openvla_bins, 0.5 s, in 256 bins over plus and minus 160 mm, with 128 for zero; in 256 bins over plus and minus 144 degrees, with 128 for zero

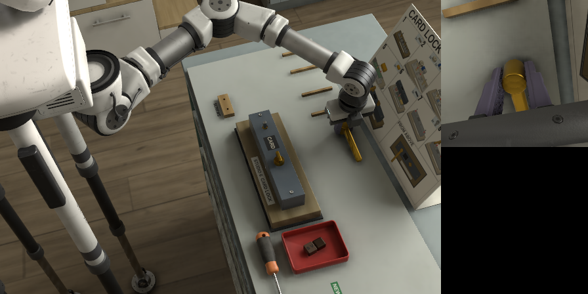R 325 -52 1474, 4 47 88, 97 -24 8, 25. Base. Camera 2013, -10 -63 -77

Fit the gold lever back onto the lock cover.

113 93 84 128 130 132 37 128 128 128
